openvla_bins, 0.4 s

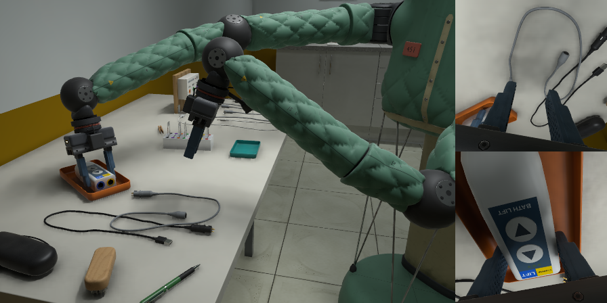R -319 67 1002, 18 97 16, 75 -24 62, 55. L -79 -4 887, -34 90 27, -8 26 -96, 37. Camera 444, 0 -93 -36

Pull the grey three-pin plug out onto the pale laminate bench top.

128 128 129 128 128 128 159 128 128 128 128 128 128 85
